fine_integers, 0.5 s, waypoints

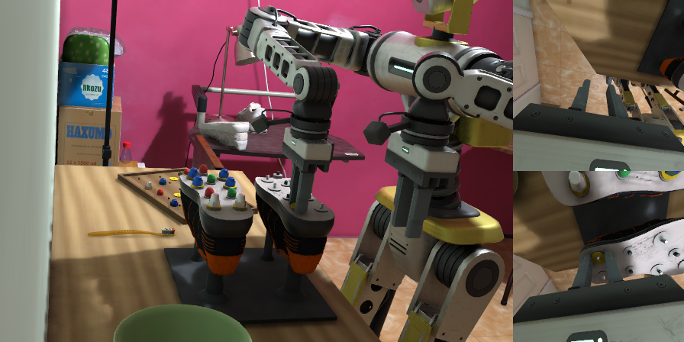R 362 100 984, 0 0 -100, -12 -99 0, 24. L 330 359 1047, 0 0 -100, -14 -99 0, 30. Base. Camera 892 1043 1350, -41 -87 -28, -91 39 12
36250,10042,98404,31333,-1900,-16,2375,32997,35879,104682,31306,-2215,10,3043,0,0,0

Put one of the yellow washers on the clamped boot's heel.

36248,10046,98400,31332,-1899,-21,3175,33001,35877,104703,31308,-2215,17,3043,-6,-3,-2
